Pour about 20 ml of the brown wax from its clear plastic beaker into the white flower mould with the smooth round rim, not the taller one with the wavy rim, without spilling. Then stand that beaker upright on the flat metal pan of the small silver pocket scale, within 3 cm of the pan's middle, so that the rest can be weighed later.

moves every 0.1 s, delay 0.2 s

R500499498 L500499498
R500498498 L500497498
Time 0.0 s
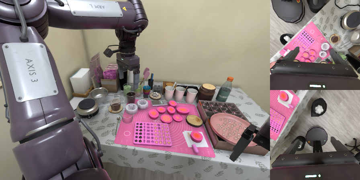C532 R564569276500600500559500419110e558486193 L491569375500600500441500581110e445498314

R500493499e500494502 L500492499e502494501
R499486499e501486503 L500486499e501487502
R499480498e500480502 L499480498e501481502
R500476498e499479501 L499475498e503478500
R500475498e498479501 L500474498e504478500
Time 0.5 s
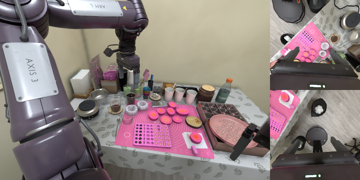C532 R563568276500600500559500419110e557487193 L491568375500600500441500581110e446499314

R500476498e499480502 L500476498e504479500
R500480499e500481503 L500479499e502480501
R500481499e501481503 L500480499e502481502
R499480499e500480502 L500480499e502480502
R499479498e500480502 L499479498e501480501
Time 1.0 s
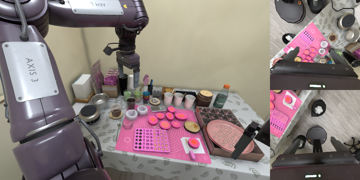C532 R564567276500600500559500419110e557487193 L491567375500600500441500581110e446499313

R500480498e500480502 L499479498e501480501
R500479498e500480502 L500478498e502480501
R500479498e500480502 L500478498e502480502
R500479499e500480502 L500479498e502480502
R500480499e501480503 L499480499e502480502
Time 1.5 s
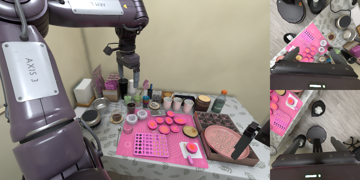C532 R564567275500600500559500419110e557487192 L491567375500600500441500581110e446499313

R499482498e502480503 L499481499e501481502
R499486498e503481503 L500486498e498483504
R500492498e502489503 L500492498e499490503
L500497498
hold
